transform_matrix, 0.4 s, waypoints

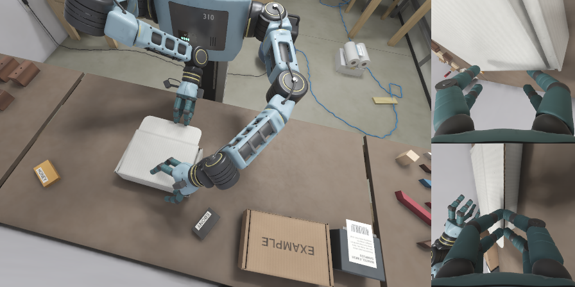R 402 3 905, 82 -5 -57, -57 3 -82, 0, tips 19 -3 130, 19 4 129, -19 6 131, -19 -6 130. L 626 16 906, 8 -71 -70, 64 58 -51, 75, tips 18 46 131, 19 -45 131, -19 -46 131, -19 45 131. Base. Camera 758 163 1489, -45 -4 -89, -19 98 6
right matrix: -0.057 -0.572 0.818 0.402 -0.998 0.034 -0.046 0.003 -0.001 -0.820 -0.573 0.905; gripper: 0.000; thumb: 0.019 -0.003 0.130; index: 0.019 0.004 0.129; middle: -0.019 0.006 0.131; ring: -0.019 -0.006 0.130
left matrix: -0.764 0.639 0.082 0.626 0.407 0.578 -0.707 0.016 -0.500 -0.507 -0.702 0.906; gripper: 0.075; thumb: 0.018 0.046 0.131; index: 0.019 -0.045 0.131; middle: -0.019 -0.046 0.131; ring: -0.019 0.045 0.131
base: 0.000 0.000 0.000

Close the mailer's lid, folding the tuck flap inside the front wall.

right matrix: -0.057 -0.544 0.837 0.402 -0.998 0.034 -0.046 0.003 -0.003 -0.838 -0.545 0.894; thumb: 0.019 0.001 0.129; index: 0.019 0.001 0.128; middle: -0.019 -0.002 0.127; ring: -0.019 0.000 0.127
left matrix: -0.764 0.640 0.080 0.625 0.409 0.577 -0.707 0.016 -0.499 -0.508 -0.702 0.905; thumb: 0.019 0.045 0.131; index: 0.019 -0.046 0.131; ring: -0.019 0.046 0.131
